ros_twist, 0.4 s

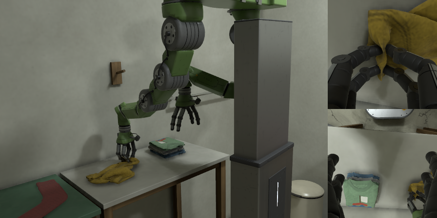R 311 -70 217, 0 0 -100, 0 100 0, 126, tips 18 -74 147, 18 74 147, -18 74 147, -18 -74 147. L 579 87 29, 0 0 -100, -16 99 0, 0, tips 19 9 144, 18 -6 143, -18 -8 144, -18 7 144. Base. Camera -606 999 579, 69 -70 -20, -72 -70 -4

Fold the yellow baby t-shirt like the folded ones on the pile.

right_twist: {linear: {x: 0.000, y: 0.000, z: 0.000}, angular: {x: 0.00, y: 0.00, z: 0.00}}
right_gripper: {position: 0.126}
right_thumb: {thumb_x: 0.000, thumb_y: 0.000, thumb_z: 0.000}
right_index: {index_x: 0.000, index_y: 0.000, index_z: 0.000}
right_middle: {middle_x: 0.000, middle_y: 0.000, middle_z: 0.000}
right_ring: {ring_x: 0.000, ring_y: 0.000, ring_z: 0.000}
left_twist: {linear: {x: -0.008, y: 0.012, z: 0.092}, angular: {x: 0.00, y: -0.01, z: 0.26}}
left_gripper: {position: 0.000}
left_thumb: {thumb_x: 0.000, thumb_y: 0.000, thumb_z: 0.000}
left_index: {index_x: 0.000, index_y: 0.000, index_z: 0.000}
left_middle: {middle_x: 0.000, middle_y: 0.000, middle_z: 0.000}
left_ring: {ring_x: 0.000, ring_y: 0.000, ring_z: 0.000}
cmd_vel: {linear: {x: 0.000, y: 0.000}, angular: {z: 0.000}}
